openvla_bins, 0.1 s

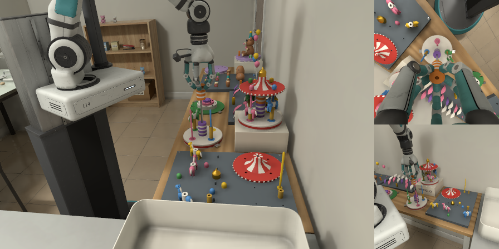R 51 -147 968, 6 89 44, 30 -44 85, 29, tips 0 -22 147, 21 -7 147, 13 19 146, -13 18 147, -20 -6 147. Base. Camera 533, -7 -88 -46

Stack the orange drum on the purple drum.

128 133 131 128 128 128 22 128 128 128 128 128 128 128 128 128 128 128 128 128 128 128 128 128 128
